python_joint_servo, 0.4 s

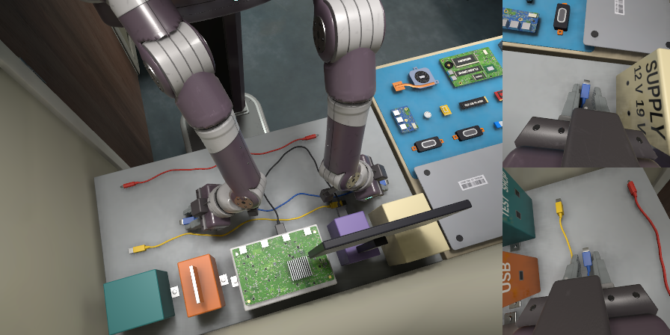R joints -21 82 23 45 137 -59 -32, 486 -163 21, -6 -64 -76, -100 8 1, 26. L joints -3 82 17 57 115 -45 -36, 524 309 21, 5 64 -77, 100 -8 -1, 26. Torso joints 858. Base. Camera 684 -57 813, -34 8 -94, 27 96 -1
right.servo_j([-0.369, 1.432, 0.398, 0.783, 2.399, -1.029, -0.566])
right.gripper.move(0.026)
left.servo_j([-0.051, 1.430, 0.288, 1.000, 2.008, -0.791, -0.623])
left.gripper.move(0.026)
torso.move(0.858)
base.move(0.000, 0.000, 0.000)

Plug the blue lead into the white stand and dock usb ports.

right.servo_j([-0.370, 1.439, 0.395, 0.779, 2.400, -1.030, -0.567])
right.gripper.move(0.000)
left.servo_j([-0.051, 1.431, 0.292, 0.998, 2.002, -0.783, -0.612])
left.gripper.move(0.000)
